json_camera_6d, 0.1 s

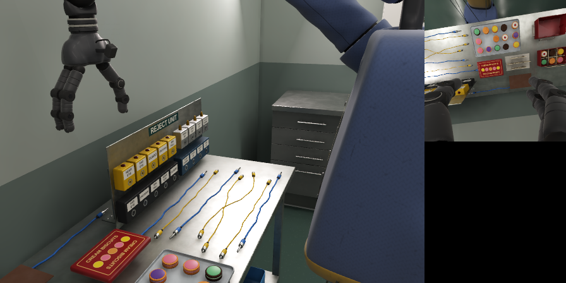R -269 -66 817, 2 94 34, -57 29 -77, 138, tips 0 -81 177, 15 79 179, -15 79 179. Base. Camera 689, -2 -94 -35
{"arm": {"position": [-0.269, -0.066, 0.817], "rotation": [0.823, 0.179, -0.539, -0.568, 0.294, -0.769], "gripper": 0.138, "thumb": [0.000, -0.081, 0.177], "index": [0.015, 0.079, 0.179], "middle": [-0.015, 0.079, 0.179]}, "base": [0.000, 0.000, 0.000]}

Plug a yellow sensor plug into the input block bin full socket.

{"arm": {"position": [-0.269, -0.066, 0.817], "rotation": [0.823, 0.179, -0.539, -0.568, 0.294, -0.769], "gripper": 0.123, "thumb": [0.000, -0.075, 0.177], "index": [0.015, 0.069, 0.178], "middle": [-0.015, 0.069, 0.178]}, "base": [0.000, 0.000, 0.000]}
